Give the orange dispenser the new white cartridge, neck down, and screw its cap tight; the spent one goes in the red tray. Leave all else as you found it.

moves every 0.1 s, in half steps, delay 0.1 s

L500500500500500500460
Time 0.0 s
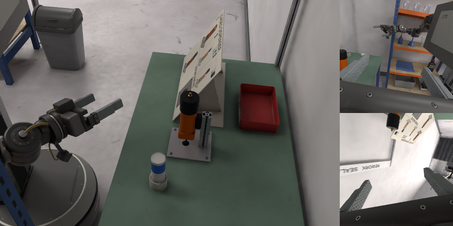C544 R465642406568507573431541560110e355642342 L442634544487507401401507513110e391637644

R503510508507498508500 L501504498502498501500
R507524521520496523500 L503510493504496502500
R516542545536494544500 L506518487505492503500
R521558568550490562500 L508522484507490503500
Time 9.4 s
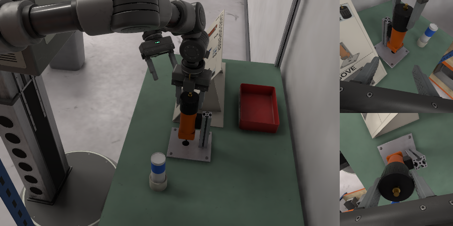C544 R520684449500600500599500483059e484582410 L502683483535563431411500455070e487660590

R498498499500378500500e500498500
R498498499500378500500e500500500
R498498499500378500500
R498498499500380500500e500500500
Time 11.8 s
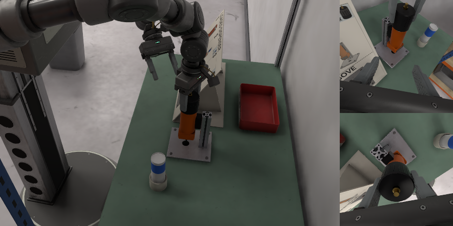C544 R520684449500600500441500419059e483576414 L503683482535563430411500455070e487660590

R498500499500500500514
R498500499500500500511
hold
hold
R500498500500520500500
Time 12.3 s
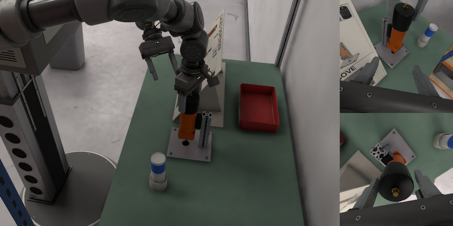C544 R520684449500600500441500419073e483576414 L502683482535563431411500455070e487660590

R500498500500552500500
R500500500500584500500
R500500500500604500500
R501500498498614499500
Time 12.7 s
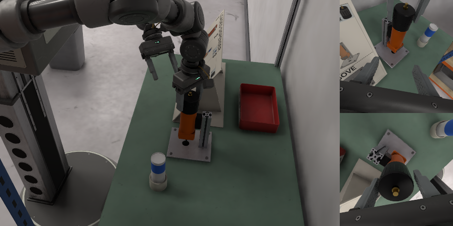C544 R520684449500600500420500441070e483578412 L502683482535563430411500455070e487660590

R500500500498616499500
R500500500500616500500
R500500500500616500500
R500500500500618500500
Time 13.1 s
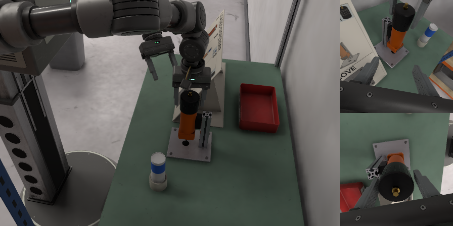C544 R520684449500600500401500514070e484584408 L502683482535563430411500455070e487660590

R500500500500616500500
R500500500500616500500
R500500500498616499500
R499500502498616499500
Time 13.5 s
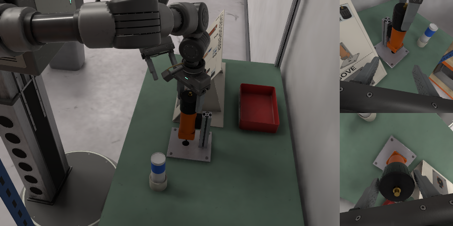C544 R520684449500600500441499581070e485590405 L502683482535563431411500455070e487660590

R500500500500618500500e501508498
R498500499500616500500e500500500
R498500499500616500500e499492502
R499500502500616500500
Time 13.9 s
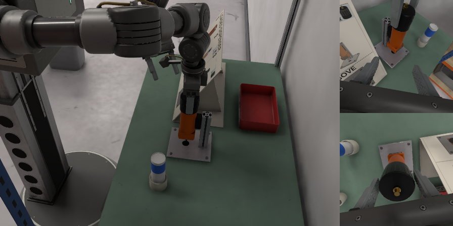C544 R520684449500600500516500599070e485592404 L503683482535563431411500455070e487660590

R500500500500618500500e499494502
R500500500500618500500
R500498500500616500500e499492502
R500500500500616500500
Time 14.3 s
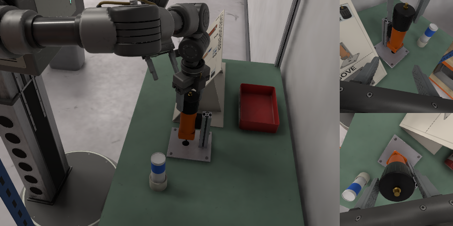C544 R520684449500600500582500558070e485592404 L503683482535563431411500455070e487660590

R500498500500616500500e500494504
R498502499500604500500
R500498500500582500500e500498500
R498500499500554500500
